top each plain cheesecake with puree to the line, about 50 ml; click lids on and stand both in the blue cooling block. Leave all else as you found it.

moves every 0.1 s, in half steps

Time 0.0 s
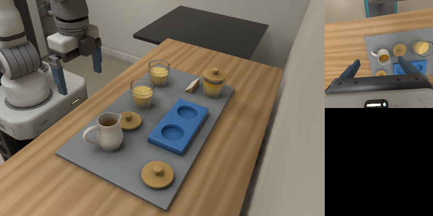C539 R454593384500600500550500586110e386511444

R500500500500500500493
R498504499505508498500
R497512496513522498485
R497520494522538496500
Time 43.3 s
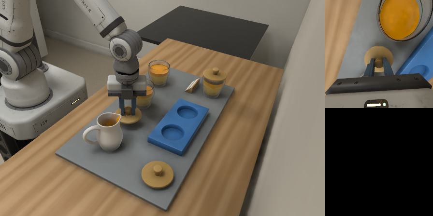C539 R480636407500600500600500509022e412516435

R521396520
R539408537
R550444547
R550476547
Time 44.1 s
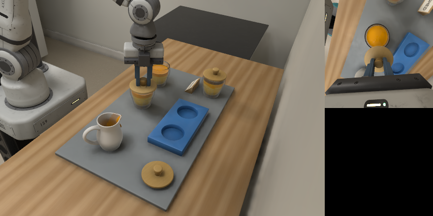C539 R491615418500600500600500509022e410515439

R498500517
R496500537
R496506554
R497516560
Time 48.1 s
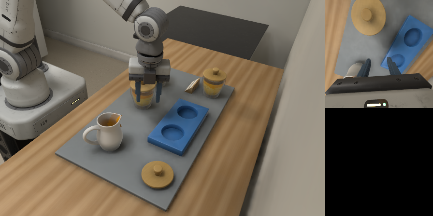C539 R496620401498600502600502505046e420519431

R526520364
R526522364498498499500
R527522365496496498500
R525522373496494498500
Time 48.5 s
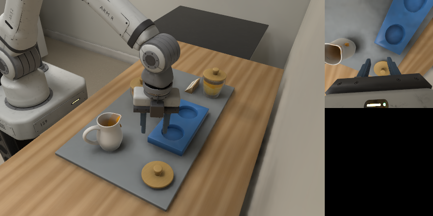C539 R501624375498600502600502505046e430527417

R522516396497496496500
R516512424497496496500
R507506461
R502502488
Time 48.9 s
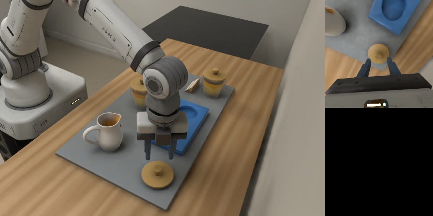C539 R504628355500600501600500509046e435534408

hold
hold
R498522499
R496544498
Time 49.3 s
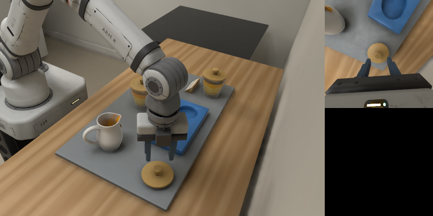C539 R504629355500600500600500509046e436534408

R497562496
R499564497
R498552499
R498532499
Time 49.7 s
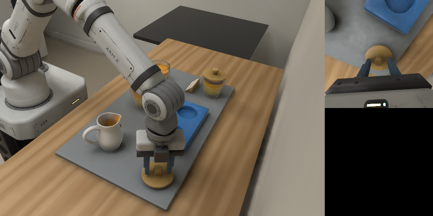C539 R504641354500600500600500509046e439538405

hold
R500504500
hold
R500504500500500500460
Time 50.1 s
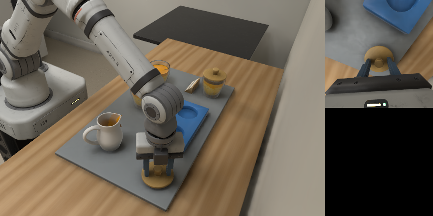C539 R504643354500600500600500509046e439538405

R500504500500500500460
R500504500500500500460
R500504500500500500460
hold
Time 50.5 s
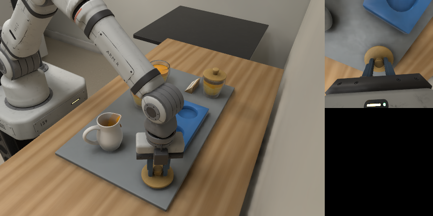C539 R504643354500600500600500509023e439539404

hold
hold
hold
hold
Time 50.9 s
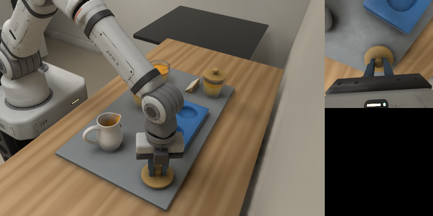C539 R504643354500600500600500509022e439539404

hold
R499486518
R501466541
R500442575
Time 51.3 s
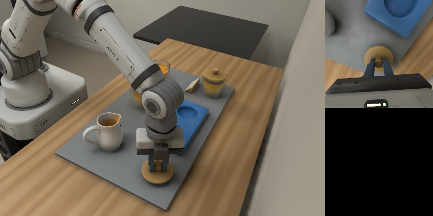C539 R504640358500600500600500509022e438536407

R500432605
R501432625
R501438637
R501444641
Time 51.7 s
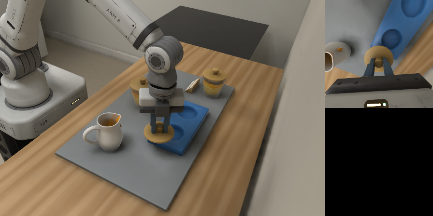C539 R505626383500600499600500509022e430526422

R500446643
R500450643
R501454646
R503458647
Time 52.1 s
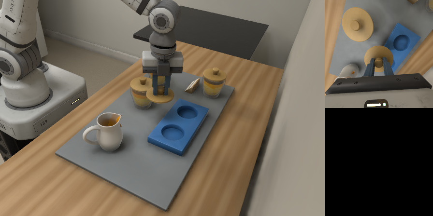C539 R505617409500600499600500509022e422519436

R503466647
R502480644
R502496635
R501514607
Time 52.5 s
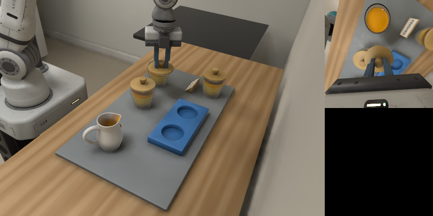C539 R506611443500600499600500509022e419517445

R500524575
R502518538
R502506513
hold
